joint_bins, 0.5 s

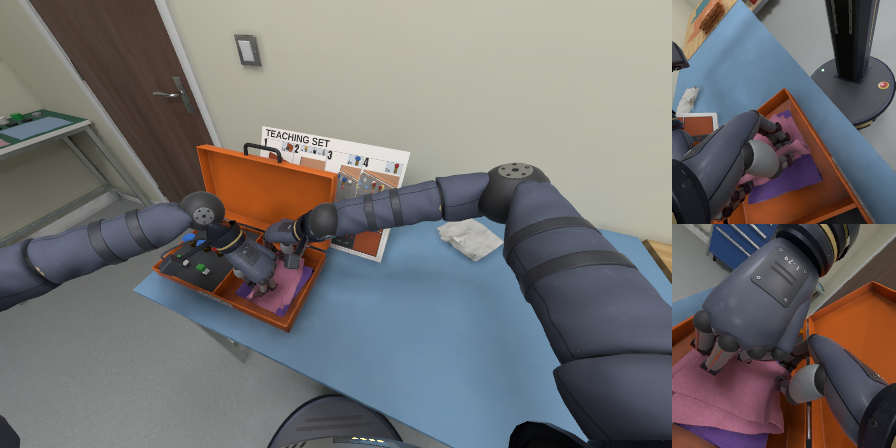R joints 90 15 -109 97 57 -29 41, 497 130 41, 8 17 -98, 44 88 19, 4, tips 16 40 122, 24 60 125, 6 59 124, -10 43 56, -22 42 51. L joints 75 54 -84 114 102 -74 -59, 407 171 40, 8 17 -98, 41 89 19, 4, tips 16 -39 124, 24 -58 125, 7 -57 125, -10 -43 56, -22 -42 51. Torso joints 619. Base. Head -3 46. Camera 131 -5 532, 70 -3 -72, -5 -100 0

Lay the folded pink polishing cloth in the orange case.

144 101 113 100 194 115 90 10 127 119 131 129 132 129 128 133 130 128 126 132 128 127 131 111 136 136 109 159 136 88 0 127 138 131 129 122 129 128 122 129 128 129 134 128 129 132 128 128 128 128 128 128
